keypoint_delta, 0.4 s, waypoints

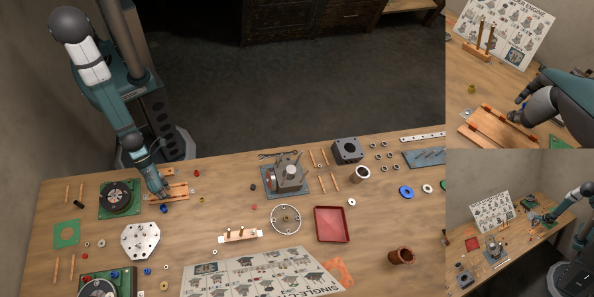R -210 938 348, 31 95 -6, 19 -12 -97, 8, tips 15 30 125, 15 64 125, 6 44 74. Base. Camera 1014, -1 87 49, 100 1 0

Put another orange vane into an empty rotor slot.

R506551499507496508506497499t500500500i499500500m500500499 B500500500
